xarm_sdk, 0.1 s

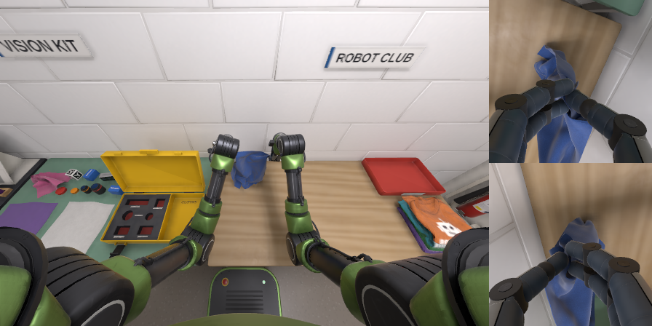R 620 -137 250, 22 11 -97, -98 2 -22, 0, tips 0 -11 146, 12 4 148, -12 4 148. L 612 66 248, 23 -4 -97, 95 21 21, 0, tips 0 4 144, 12 -5 146, -12 -7 146. Base. Head 0 52. Camera 109 0 856, 61 0 -79, 0 -100 0
right.set_servo_cartesian([619.8, -136.8, 249.6, -167.2, 6.4, -89.9])
right.set_gripper_position(0)
right.move_thumb(0.0, -10.8, 146.5)
right.move_index(11.5, 3.8, 147.9)
right.move_middle(-11.5, 3.7, 147.9)
left.set_servo_cartesian([611.7, 65.6, 247.7, 167.7, 5.2, 101.5])
left.set_gripper_position(0)
left.move_thumb(0.0, 3.8, 144.3)
left.move_index(11.5, -5.3, 145.9)
left.move_middle(-11.5, -7.4, 145.7)
base.move(0.0, 0.0, 0.0)
head.move(0.1, 52.0)

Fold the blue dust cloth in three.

right.set_servo_cartesian([597.3, -151.3, 281.9, -165.2, 5.4, -89.7])
right.move_thumb(0.0, 9.2, 136.5)
right.move_index(11.5, -12.6, 140.0)
right.move_middle(-11.5, -12.9, 139.9)
left.set_servo_cartesian([590.2, 53.1, 280.0, 165.8, 5.5, 97.9])
left.move_thumb(0.0, -11.5, 135.7)
left.move_index(11.5, 6.4, 140.5)
left.move_middle(-11.5, 4.8, 140.5)
head.move(0.1, 52.1)
